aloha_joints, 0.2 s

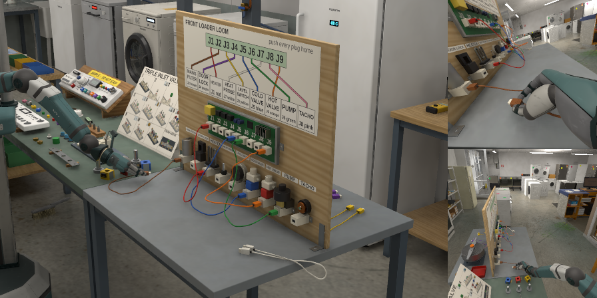R joints -52 72 64 -20 68, 536 667 40, -6 83 -55, 100 7 0, 4, tips 15 33 124, 16 61 125, 7 44 64. Torso joints 668. Base. Camera 2988 304 995, -91 26 -33, 27 96 -1
[-0.905, 1.254, 1.119, -0.348, 1.189, 0.05, 0.015, 0.033, 0.124, 0.016, 0.061, 0.125, 0.007, 0.044, 0.064, 0.668, 0.000, 0.000, 0.000]

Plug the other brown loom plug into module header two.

[-0.901, 1.122, 1.240, -0.367, 1.236, 0.00, 0.016, 0.047, 0.119, 0.018, 0.046, 0.120, 0.007, 0.044, 0.063, 0.668, 0.000, 0.000, 0.000]
